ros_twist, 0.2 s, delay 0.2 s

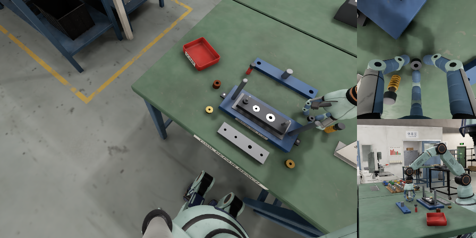R 495 -16 14, 0 -1 -100, 98 22 0, 31, tips 0 -24 146, 20 12 146, -21 11 146. Base. Camera 24 245 534, 28 23 -93, 62 -78 0

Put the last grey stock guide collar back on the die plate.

twist: {linear: {x: 0.001, y: 0.000, z: -0.003}, angular: {x: 0.00, y: 0.00, z: 0.00}}
gripper: {position: 0.023}
thumb: {thumb_x: 0.000, thumb_y: 0.011, thumb_z: 0.002}
index: {index_x: -0.009, index_y: -0.005, index_z: 0.002}
middle: {middle_x: 0.010, middle_y: -0.005, middle_z: 0.002}
cmd_vel: {linear: {x: 0.000, y: 0.000}, angular: {z: 0.00}}
